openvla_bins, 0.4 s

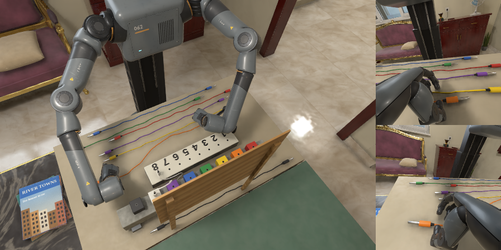R -361 233 1048, -45 52 72, 3 -80 60, 13, tips 17 26 107, 26 67 109, 6 44 75, -13 40 67. L 92 -28 1223, 31 24 92, 76 52 -39, 13, tips 17 -26 108, 26 -67 109, 6 -44 75, -13 -40 67. Base. Camera 1896, 3 -52 -86

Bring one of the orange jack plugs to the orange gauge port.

122 131 131 128 127 127 35 128 128 128 128 128 128 128 128 128 128 128 128 133 128 135 128 128 128 35 128 128 128 128 128 128 128 128 128 128 128 128 128 128 128
